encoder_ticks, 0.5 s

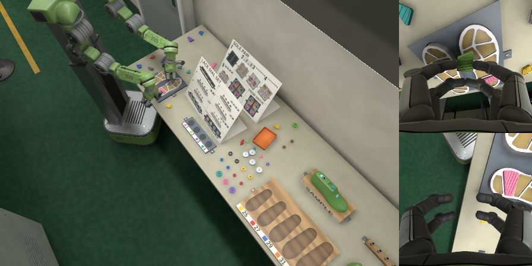R joints 19 -28 83 46 62 -145 -19, 407 -294 67, -17 12 -98, 52 85 2, 36, tips 18 -27 131, 18 26 131, -18 26 130, -18 -26 131. L joints -33 15 50 31 142 130 -81, 472 -99 61, -19 -6 -98, 36 -93 -1, 23, tips 18 18 131, 18 -20 131, -18 -6 130, -18 6 131. Torso joints 776. Base. Camera 996 -1274 1593, -15 46 -88, 98 17 -8
2262,1728,2988,2570,2748,396,1836,36,18,-27,131,18,26,131,-18,26,130,-18,-26,131,1677,2218,2621,2399,3667,3525,1123,23,18,18,131,18,-20,131,-18,-6,130,-18,6,131,776,0,0,2048

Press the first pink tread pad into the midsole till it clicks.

2305,1700,2994,2596,2741,384,1797,36,18,-26,132,18,25,131,-18,26,131,-18,-26,131,1621,2357,2440,2399,3761,3399,1374,8,18,15,130,18,-16,129,-18,-4,129,-18,4,129,776,0,0,2048
